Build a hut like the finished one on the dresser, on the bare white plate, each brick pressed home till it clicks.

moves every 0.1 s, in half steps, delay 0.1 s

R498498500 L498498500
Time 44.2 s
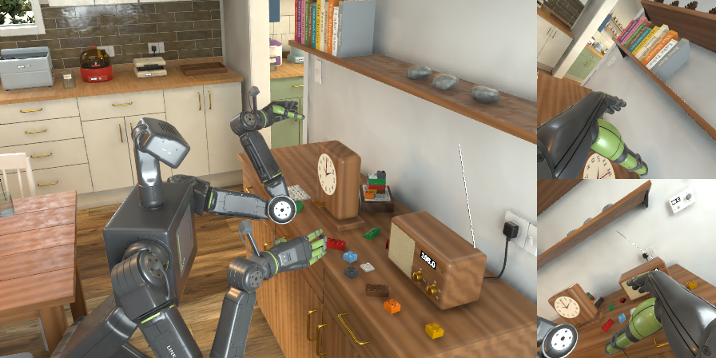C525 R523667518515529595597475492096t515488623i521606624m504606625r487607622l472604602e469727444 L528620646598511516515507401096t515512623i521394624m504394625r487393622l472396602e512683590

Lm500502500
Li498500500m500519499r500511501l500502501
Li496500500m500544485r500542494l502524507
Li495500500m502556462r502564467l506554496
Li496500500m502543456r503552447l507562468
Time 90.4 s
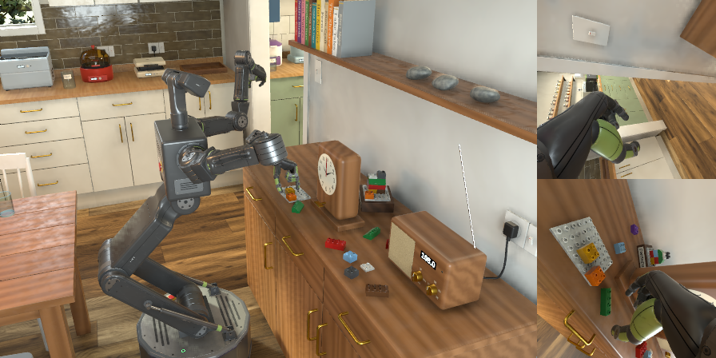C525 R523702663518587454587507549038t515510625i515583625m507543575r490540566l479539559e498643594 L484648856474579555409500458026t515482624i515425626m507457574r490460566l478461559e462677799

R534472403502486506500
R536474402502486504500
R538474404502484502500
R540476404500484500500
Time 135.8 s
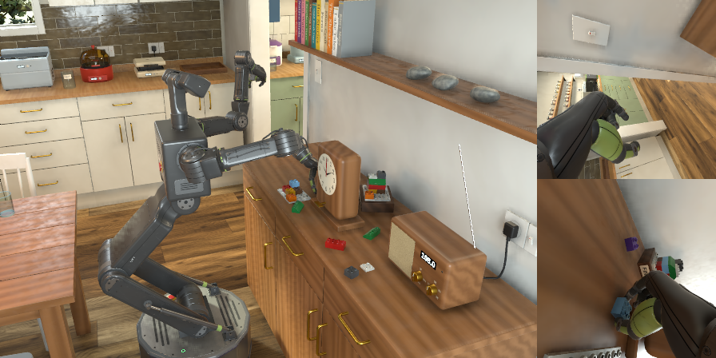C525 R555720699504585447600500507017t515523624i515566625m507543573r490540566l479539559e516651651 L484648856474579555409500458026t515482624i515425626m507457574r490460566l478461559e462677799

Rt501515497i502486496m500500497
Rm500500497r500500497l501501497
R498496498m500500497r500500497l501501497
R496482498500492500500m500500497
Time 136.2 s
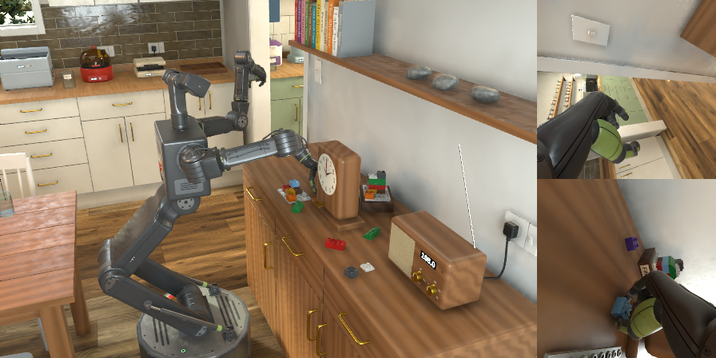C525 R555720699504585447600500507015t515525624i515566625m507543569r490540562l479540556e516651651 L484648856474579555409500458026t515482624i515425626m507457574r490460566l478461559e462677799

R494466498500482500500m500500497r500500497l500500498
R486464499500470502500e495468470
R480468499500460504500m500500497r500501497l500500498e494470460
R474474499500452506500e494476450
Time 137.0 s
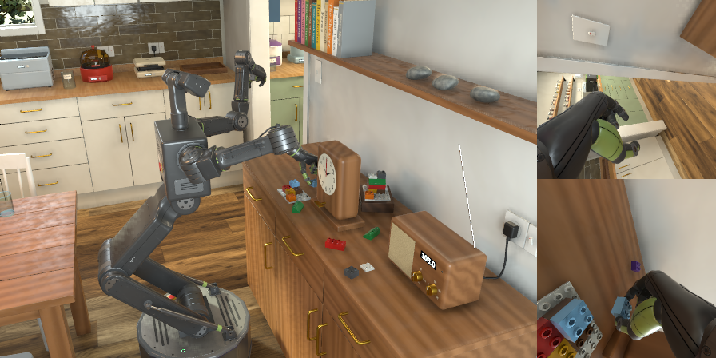C525 R546709700530586458576505565016t515525624i515566625m507544564r490541557l479541552e513642631 L484648856474579555409500458026t515482624i515425626m507457574r490460566l478461559e462677799

R460474498502444504500
R460476498502444504500m500501499r500502499l500501499
R458482498502444502500
R456486496502444502500
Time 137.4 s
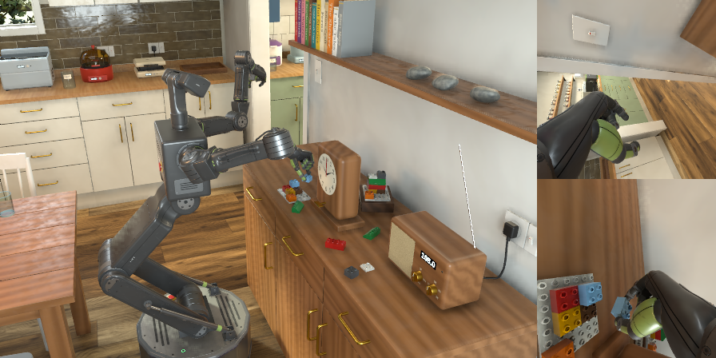C525 R538704701543586475542505591016t515525624i515566625m507545563r490543556l478542551e510641617 L484648856474579555409500458026t515482624i515425626m507457574r490460566l478461559e462677799

R454488496502444500500e480506443
R452490498504446500500e478506449
R450492498504446500500e478508453
R452492498506450498500e480510459
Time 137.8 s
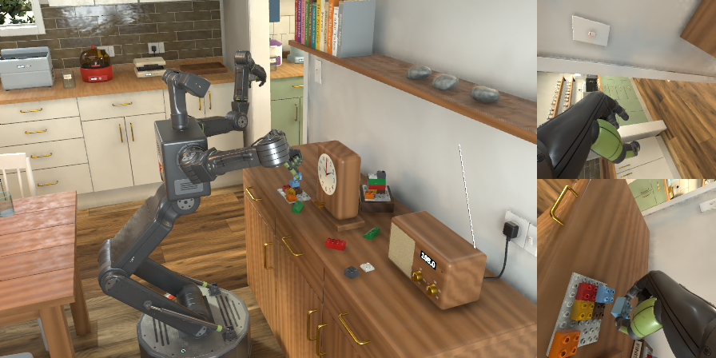C525 R528702702550586497501503600016t515525624i515566625m507545562r490543556l478542551e505643605 L484648856474579555409500458026t515482624i515425626m507457574r490460566l478461559e462677799

R456494500506454496500
R462502502504462496500
R470508501504470498500
R482516499502478498500
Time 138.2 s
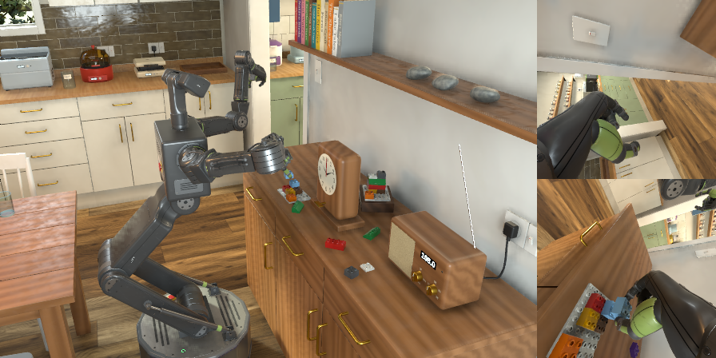C525 R520703703551585515472500596016t515525624i515566625m507545562r490543556l478542551e502645599 L484648856474579555409500458026t515482624i515425626m507457574r490460566l478461559e462677799

R490520498502484500500
R494514498
L498498498
hold
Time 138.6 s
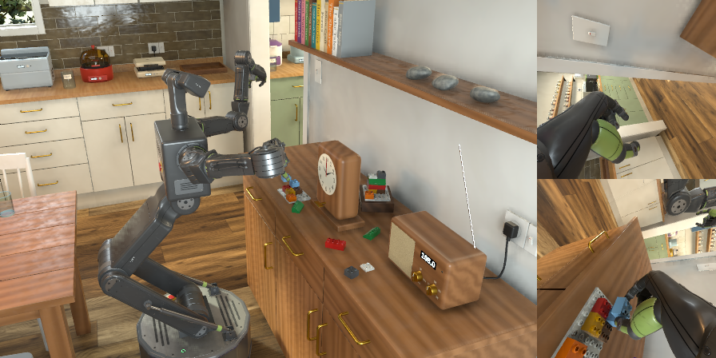C525 R518706703550584519465499594016t515525624i515566625m507545562r490543556l478542551e502647598 L484648856474579555409500458026t515482624i515425626m507457574r490460566l478461559e462677799

hold
R502502498498498500500
R504506498
R502514498
R498520498
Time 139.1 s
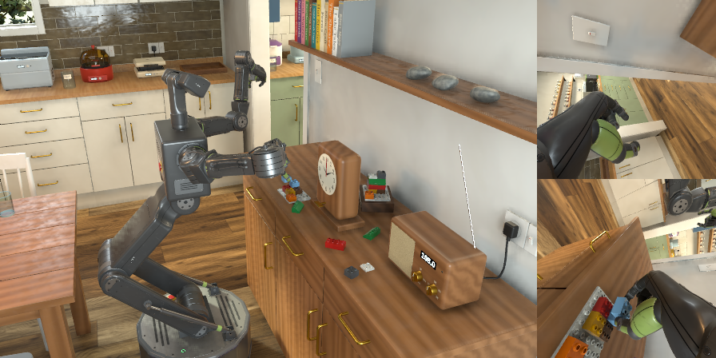C525 R519707703550585519464500593016t515525624i515566625m507545562r490543556l478542551e503648598 L484648856474579555409500458026t515482624i515425626m507457574r490460566l478461559e462677799

R498520498
R498516498
R498508498
R498502500
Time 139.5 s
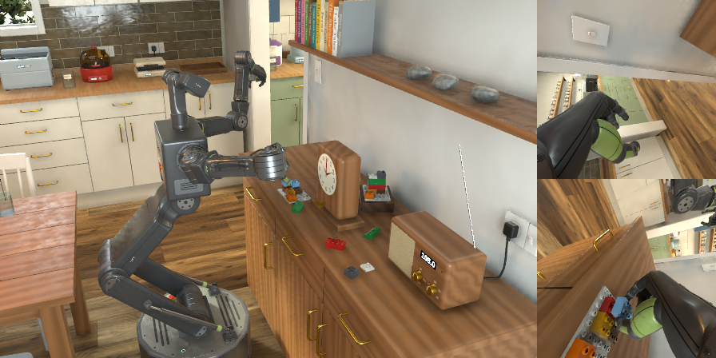C525 R519711702550585519464500593016t515525624i515566625m507545562r490543556l478542551e504650599 L484648856474579555409500458026t515482624i515425626m507457574r490460566l478461559e462677799

hold
hold
R502500498498500502500
R502502498
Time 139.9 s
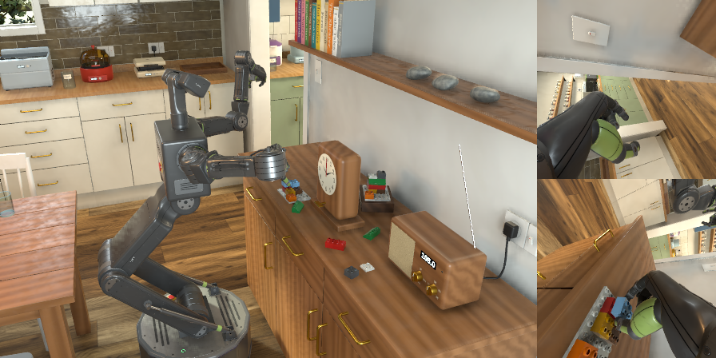C525 R519712703550585519464500593016t515525624i515566625m507545562r490543556l478542551e504650599 L484648856474579555409500458026t515482624i515425626m507457574r490460566l478461559e462677799

R502502500
R500504500
R498504498t502514497
R498502498
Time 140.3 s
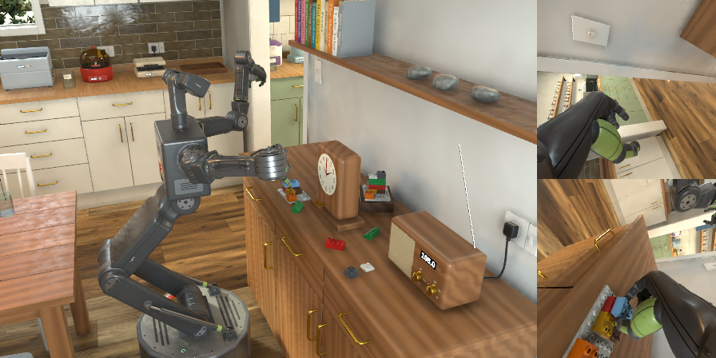C525 R520713703549585518464501593016t515525624i515566625m507545562r490543556l478542551e504650599 L484648856474579555409500458026t515482624i515425626m507457574r490460566l478461559e462677799

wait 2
Rt501507499i501493499
R498498498t500499500i500499500
Rt500498500i500502500
R498494498t500496500i500504500
R498480500t500494500i500507500m500499503r500499502l500499501
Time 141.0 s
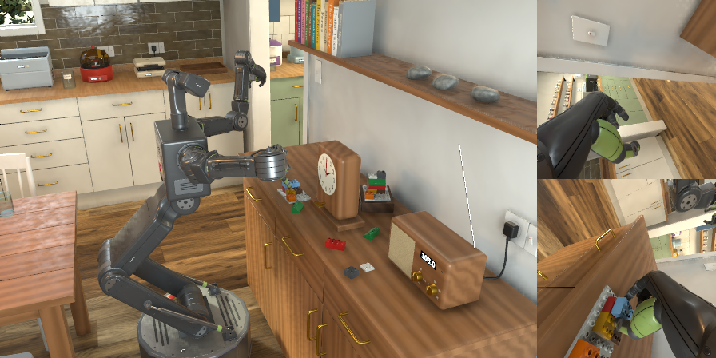C525 R520713703549585518464501593020t515522624i515569625m507545562r490543556l478542551e504650599 L484648856474579555409500458026t515482624i515425626m507457574r490460566l478461559e462677799

R500466498t500495500i500507500m500499506r500496503l501497503e492478496
R503470484t500497500r500499505l500499504e485486485
R509480470i500502500m499500506r500499504l500499503e479498471
R511494466m499500505r500502505l500500506e481508471
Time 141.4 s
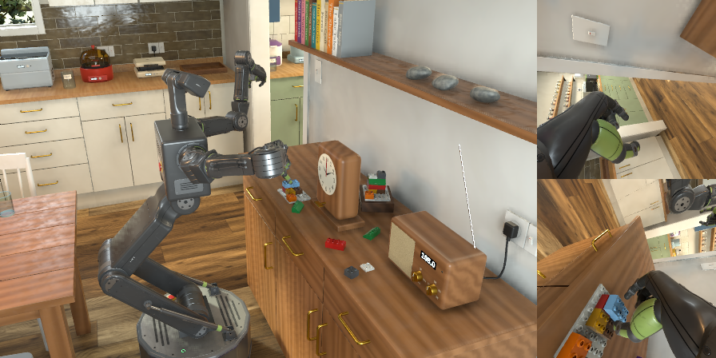C525 R521707700549585518464501593027t515518624i515575625m507544569r490541560l478540554e501648596 L484648856474579555409500458026t515482624i515425626m507457574r490460566l478461559e462677799

R509504470m500499505r500499505e485510477
R505510484t500501500r500499505
R500516496498500498500m500500502
R498520498496502498500m500500501
